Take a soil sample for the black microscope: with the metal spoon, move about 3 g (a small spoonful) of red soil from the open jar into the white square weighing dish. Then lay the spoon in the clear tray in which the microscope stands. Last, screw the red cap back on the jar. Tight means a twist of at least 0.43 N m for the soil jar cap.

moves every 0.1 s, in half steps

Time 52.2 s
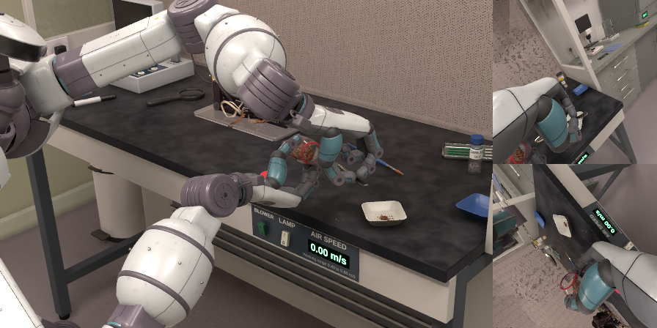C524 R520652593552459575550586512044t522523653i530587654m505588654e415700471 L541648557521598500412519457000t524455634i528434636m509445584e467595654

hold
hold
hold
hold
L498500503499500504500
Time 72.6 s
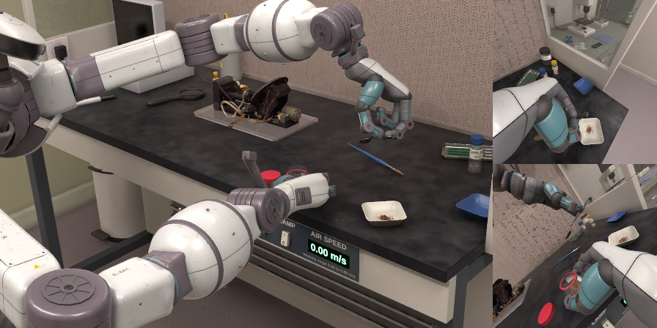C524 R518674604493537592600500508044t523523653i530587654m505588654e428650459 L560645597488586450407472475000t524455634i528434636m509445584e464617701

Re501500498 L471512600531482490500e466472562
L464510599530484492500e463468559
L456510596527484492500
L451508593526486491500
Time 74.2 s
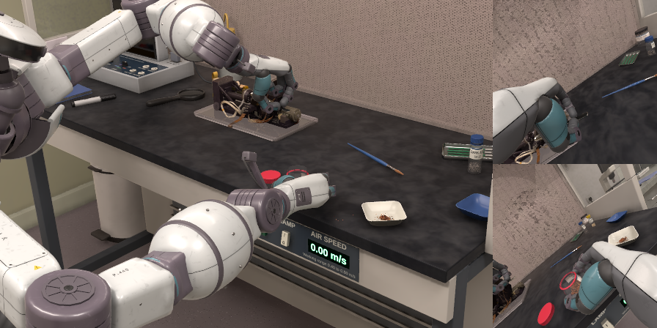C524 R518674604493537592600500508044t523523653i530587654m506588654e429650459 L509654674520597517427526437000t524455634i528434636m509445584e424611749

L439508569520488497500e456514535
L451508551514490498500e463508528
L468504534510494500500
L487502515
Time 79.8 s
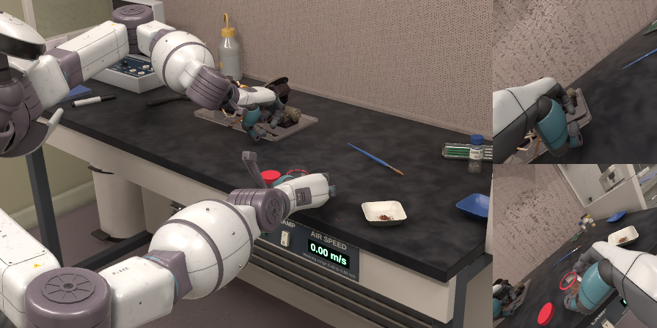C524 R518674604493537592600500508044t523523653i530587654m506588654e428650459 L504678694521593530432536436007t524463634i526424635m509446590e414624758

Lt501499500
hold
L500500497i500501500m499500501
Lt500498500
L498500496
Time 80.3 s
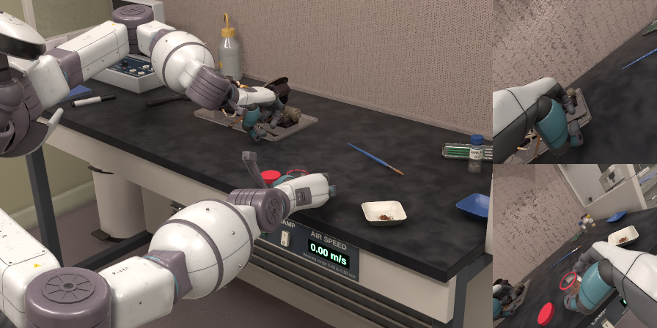C524 R518674604493537592600500508044t523523653i530587654m506588654e428650459 L504678694521593530432536436006t524461634i526424635m508446592e414624758

Lt500498500
L498500499
L498498499
L498488496
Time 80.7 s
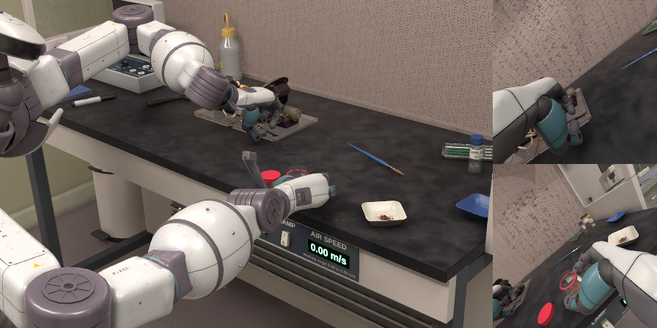C524 R518674604493537592600500508044t523523653i530587654m506588654e428650459 L503678693521593529432536436005t524460634i526424635m508446592e414624758

L499476492
L496464482
L494456471
L491448454e530466475
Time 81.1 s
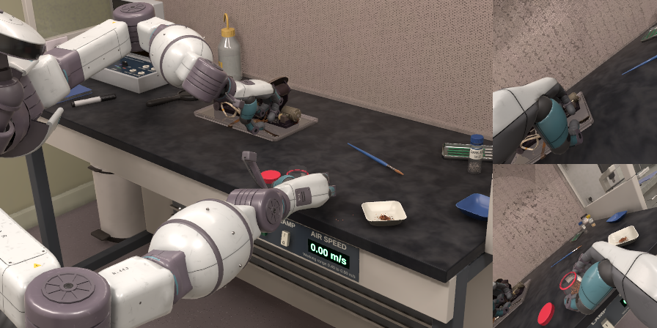C524 R518674604493537592600500508044t523523653i530587654m506588654e428650459 L502671690521593529432536436004t524460634i526424635m508446592e416621756

L489444443
L490446441
L491454450
L493468465
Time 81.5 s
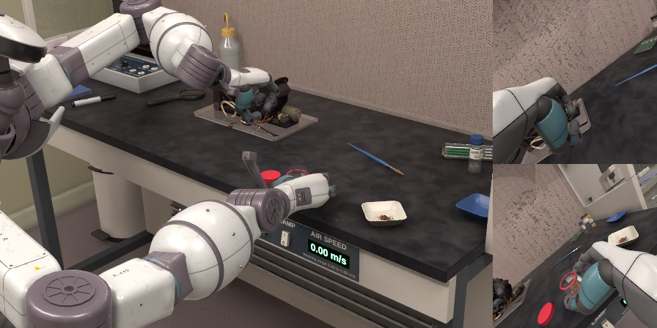C524 R518674604493537592600500508044t523523653i530587654m506588654e429650459 L500661679521593529432536436004t524460634i526424635m508446592e424614750

Rt500532492m501487497 L495480477
hold
L500498497
L502500501
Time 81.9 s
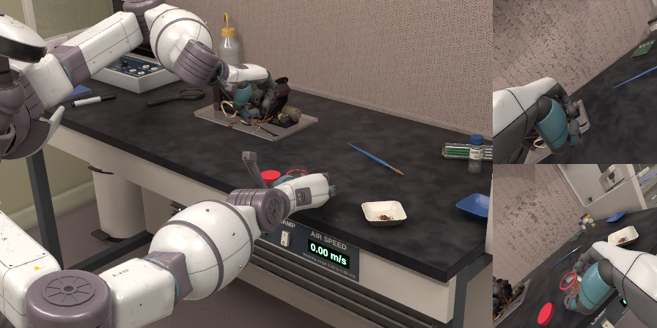C524 R518674603493537592600500508044t522523653i530587654m506588655e429650459 L499657675521593529432536435004t524460634i526424635m508446592e426613748

hold
Li500499501
Lt500504506i499493508m500500507
Lt500518516i498477517m499497526
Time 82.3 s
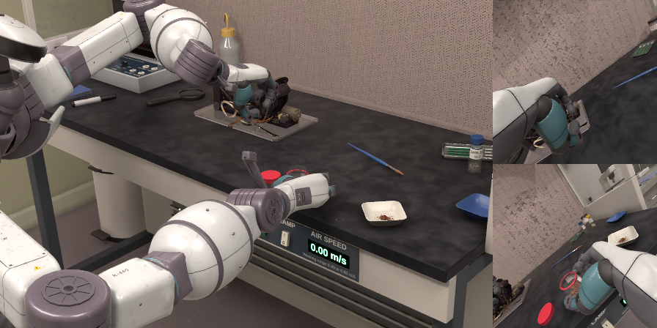C524 R518674603493537592600500508044t522523653i530587654m506588655e429650459 L499657675521593529432535435008t524462637i526420640m508446596e426613748

Lt499539519i501459518m499469552
Lt499546513i507456510m499430554
Lt500532505i507470502m501429535
Lt498518499i506490499m502458512
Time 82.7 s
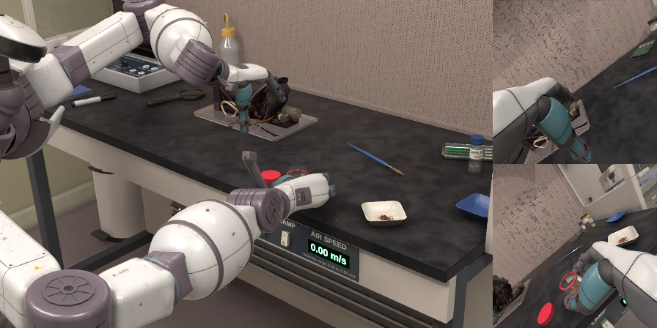C524 R518674603493537592600500508044t522523653i530587654m506588655e429650459 L499657675521593529432535435112t524508654i531372654m507380656e426613748

Lt498508498i503496499m502482499
hold
hold
L502502484498506503500t500498501i500502501m500502500
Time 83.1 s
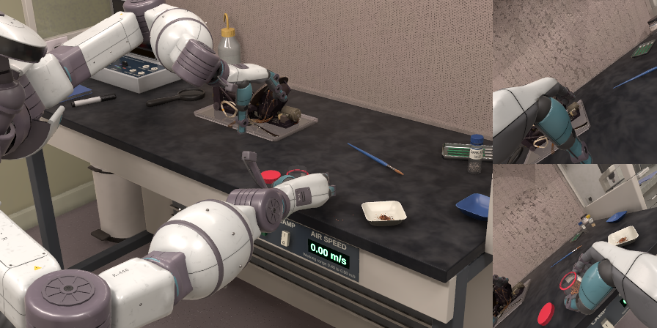C524 R518674603493537592600500508044t522523653i530587654m506588655e429650459 L499657675521593529432535436119t522514652i533370654m509370654e426613748

L503504468495512507500t500493501i500507501m500506500
L507506446490520510500t500490501i500510501m500510500
L508508427488526514500t500488501i500510500m500511500e519492484
L508510420486530517500t500490500i500510499m500511500e521494481
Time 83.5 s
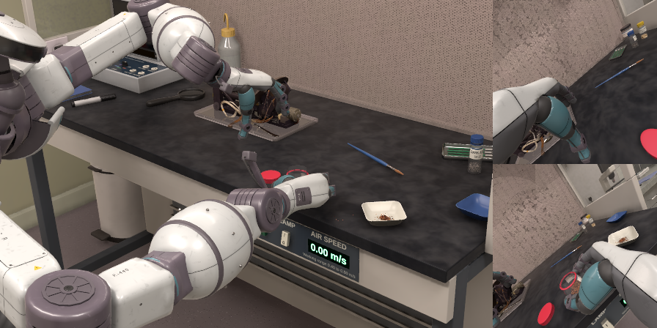C524 R518674604493538592600500508044t522523653i530587654m506588655e429650459 L500659662517597520420525445101t522503653i533383655m509382654e430612745

L509508415486532517500t500493500i500510499m500511500e522494479
L509508418486532517500i501510500m500511500e522496479
Rt502532492 L509508418486532517500t500499498i501506500m500511500
L510510416484532516500t500496499i500506500m500505500
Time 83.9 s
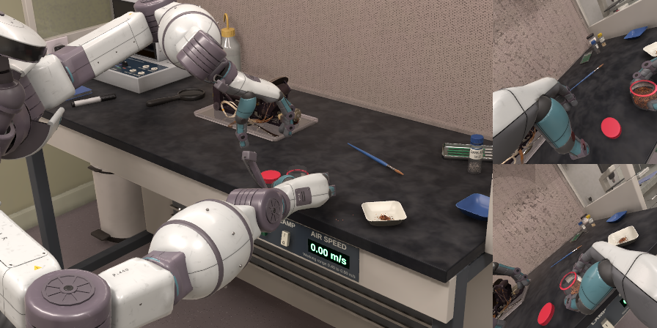C524 R518674603493538592600500508044t522523653i530587654m506588655e429650459 L502660644507599508407509464082t522497653i534394655m509395654e435611740

L509510421485530514500t500492500i500505500m500504500
L508506437489524512500t499495500e520504482
L506504457491516509500t499494500e511496488
L502502477495508504500t500499500e505500496
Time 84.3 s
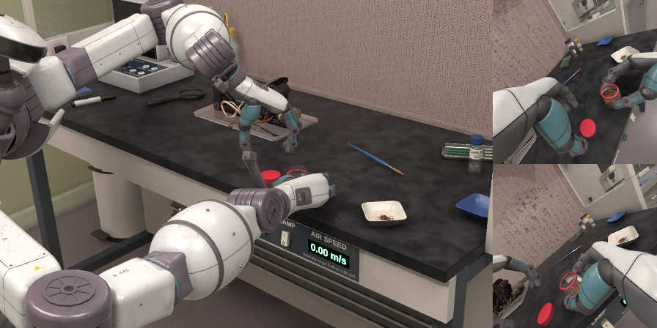C524 R518674603493537592600500508044t523523653i530587654m506588655e429650459 L503662631500600501402500478072t521490653i534398655m509397654e440612735

Lt500496500i500502500m500502500e502506501
Lt500498500i499500500m500501500
Li500501500
Lt500498500i500499500m500499500
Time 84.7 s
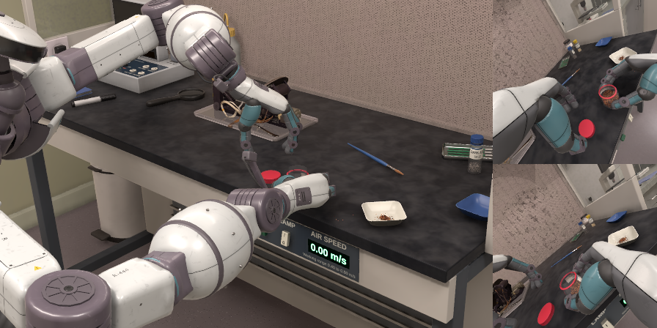C524 R518674603493538592600500508044t523523653i530587654m506588655e429650459 L503662631500600500402500479069t521488653i533399655m509398655e440613735

hold
L500508500t500497500i500501500m500501500
L498520499t500496500i500502500m500502500
L498538499t500499500i500501500m500501500
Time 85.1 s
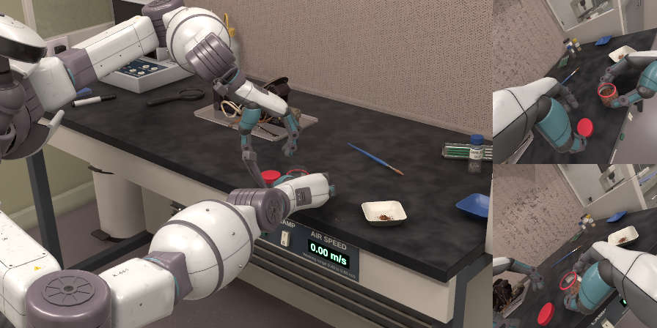C524 R518674603493538592600500508044t523523653i530587654m506588655e429650459 L503665631500600500402500479065t521485653i534400655m509399655e440614735

L497554498t500497500i500502500m500501500e503518502
L497558498t500500501i500501500e503518502
L500544497t500500501i500501500
L498526499t500501500i500499500
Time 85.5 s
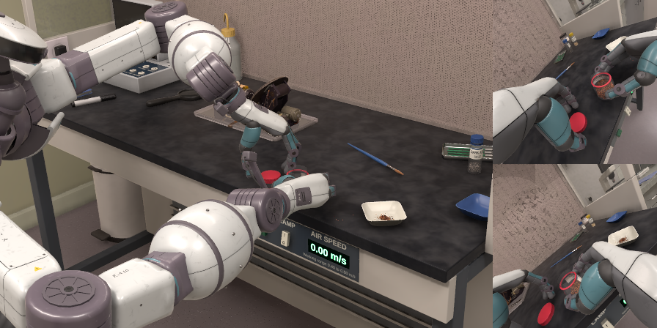C524 R518674603493538592600500508044t523523653i530587654m506588655e429651459 L503675630500600500402500479064t521484654i534400655m509400655e441618735

L500512500
hold
L500500500
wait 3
L500504500
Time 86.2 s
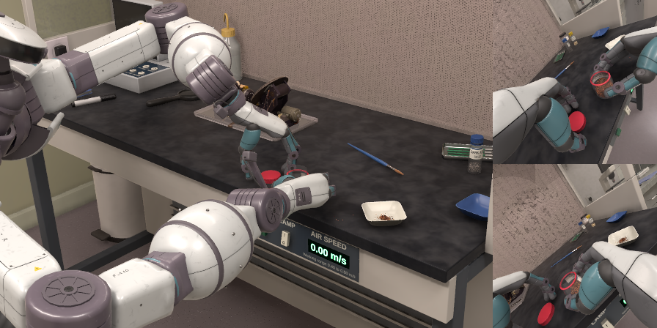C524 R518674603493538592600500508044t523523653i530587654m506588655e429651459 L502676630500600500402500479065t521484653i534400655m509400655e441619735

L500508500
Rm500486495 L500510500
L502510501
R500500500 L500500500
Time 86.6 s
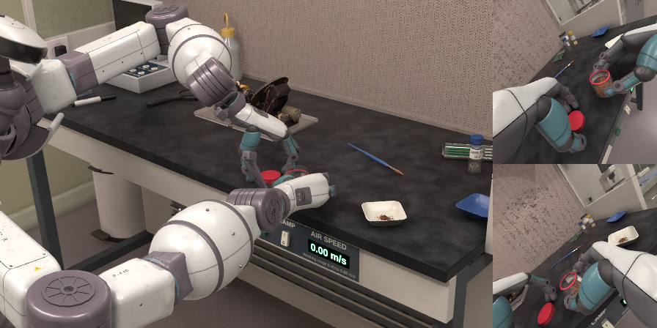C524 R518674603493538592600500508044t523523653i530587654m506587655e429651459 L502677630500600500402500479064t521484653i534400654m509400654e442619735

hold
hold
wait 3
Lt500498500i500501500m500501500
Lt500495500i500505500m500505500
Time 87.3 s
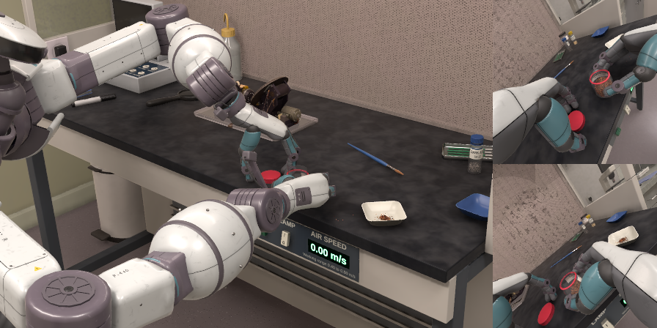C524 R518674603493537592600501508044t523523653i530587654m505587655e429651459 L502677630500600500402500479064t521484653i534400655m509400654e442619735

hold
Lt500495500i500505500m500505500
Lt500496500i500505500m500505500
Lt500496500i500505500m500505500
